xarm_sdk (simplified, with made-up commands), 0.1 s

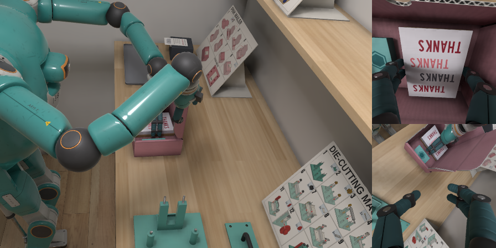R 530 -244 1099, 20 47 -86, 55 68 50, 53, tips 0 -36 145, 12 35 147, -12 34 146. L 485 7 850, 1 -2 -100, -3 100 -2, 113, tips 0 65 146, 12 -65 147, -12 -65 147. Base. Camera 292 -1074 1723, 22 75 -62, 97 -18 13
right.set_servo_cartesian([530.5, -244.4, 1099.0, 150.1, -7.1, 145.2])
right.set_gripper_position(358)
right.move_thumb(0.0, -35.8, 145.5)
right.move_index(11.5, 34.8, 146.7)
right.move_middle(-11.5, 33.9, 146.2)
left.set_servo_cartesian([485.0, 7.2, 850.1, -179.1, 0.4, -178.2])
left.set_gripper_position(761)
left.move_thumb(0.0, 65.2, 145.9)
left.move_index(11.5, -64.9, 147.0)
left.move_middle(-11.5, -64.8, 147.3)
base.move(0.0, 0.0, 0.0)

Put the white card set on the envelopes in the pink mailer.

right.set_servo_cartesian([530.7, -244.5, 1099.1, 150.1, -7.1, 145.2])
right.set_gripper_position(362)
right.move_thumb(0.0, -35.5, 144.9)
right.move_index(11.5, 35.0, 146.6)
right.move_middle(-11.5, 34.2, 146.3)
left.set_servo_cartesian([484.9, 7.1, 850.3, -179.0, 0.4, -178.2])
left.set_gripper_position(781)
left.move_thumb(0.0, 67.3, 145.9)
left.move_index(11.5, -65.6, 147.1)
left.move_middle(-11.5, -65.8, 147.3)
base.move(-0.1, 0.0, 0.0)
